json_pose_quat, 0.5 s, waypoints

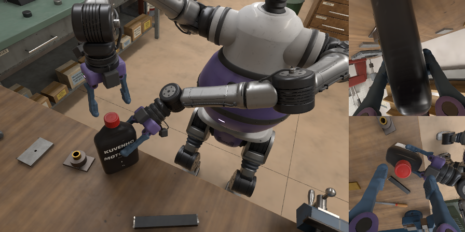R 552 -272 286, 0 0 -100, -88 48 0, 71. L 552 -262 123, 76 -44 -48, 50 86 0, 55. Camera 877 39 713, -63 -26 -73, -44 89 6
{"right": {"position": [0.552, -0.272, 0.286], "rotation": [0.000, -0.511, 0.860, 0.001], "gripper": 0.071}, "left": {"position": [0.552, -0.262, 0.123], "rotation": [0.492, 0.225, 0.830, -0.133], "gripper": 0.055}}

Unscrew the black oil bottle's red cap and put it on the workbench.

{"right": {"position": [0.553, -0.272, 0.280]}, "left": {"position": [0.543, -0.265, 0.125], "rotation": [0.495, 0.224, 0.829, -0.134], "gripper": 0.045}}
